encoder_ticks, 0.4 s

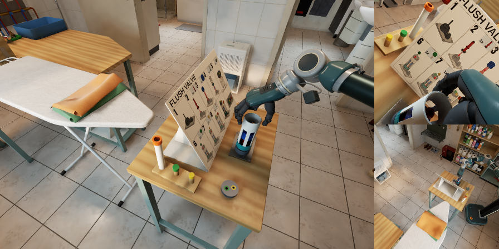R joints 96 61 -96 85 123 -68 -59, 555 -247 162, 0 -1 -100, 24 97 -1, 64, tips 15 7 124, 23 86 125, 6 86 125, -10 40 66, -21 39 60. Torso joints 671. Base. Head -3 45. Camera 135 -10 575, 71 -3 -70, -5 -100 0
3136,2745,953,3013,3446,1274,1377,64,15,7,124,23,86,125,6,86,125,-10,40,66,-21,39,60,671,0,0,2048,2015,2556

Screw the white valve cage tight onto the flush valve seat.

3118,2560,964,2755,3509,900,841,65,15,7,124,23,86,125,6,86,125,-10,41,65,-21,40,59,668,0,0,2048,2017,2556
